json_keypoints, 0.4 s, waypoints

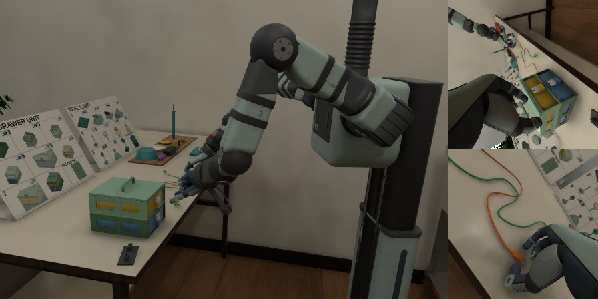R 488 -441 801, 0 0 -100, 100 -9 0, 18, tips 14 18 91, 14 60 92, 5 36 62, -8 34 55. L 526 104 952, 78 -13 -61, 18 98 1, 19, tips 12 -17 105, 12 -62 105, 5 -36 62, -9 -34 56. Base. Camera 459 954 1323, -6 -96 -27, -100 5 4
{"right": {"points": [487.6, -440.5, 921.3, 469.1, -439.4, 801.2, 506.9, -442.6, 801.3], "thumb": [13.8, 17.9, 90.7], "index": [14.1, 60.4, 91.6], "middle": [5.1, 36.4, 61.6], "ring": [-8.2, 33.6, 54.6]}, "left": {"points": [432.8, 120.2, 1025.8, 529.6, 123.4, 952.3, 522.7, 84.9, 951.9], "thumb": [12.5, -17.4, 104.5], "index": [12.4, -61.6, 105.5], "middle": [5.4, -36.4, 62.0], "ring": [-8.6, -33.8, 55.6]}, "base": [0.0, 0.0, 0.000]}

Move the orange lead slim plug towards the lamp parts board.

{"right": {"points": [482.0, -441.5, 954.4, 463.4, -440.4, 834.3, 501.3, -443.6, 834.5], "thumb": [13.7, 17.5, 90.9], "index": [14.3, 60.4, 91.5], "middle": [5.1, 36.4, 62.1], "ring": [-8.1, 33.7, 54.7]}, "left": {"points": [433.0, 120.3, 1025.8, 529.8, 123.5, 952.2, 522.8, 84.9, 951.9], "thumb": [12.3, -17.5, 104.5], "index": [12.3, -61.8, 105.1], "middle": [5.2, -36.4, 61.8], "ring": [-8.6, -33.8, 55.7]}, "base": [0.1, 0.0, 0.000]}
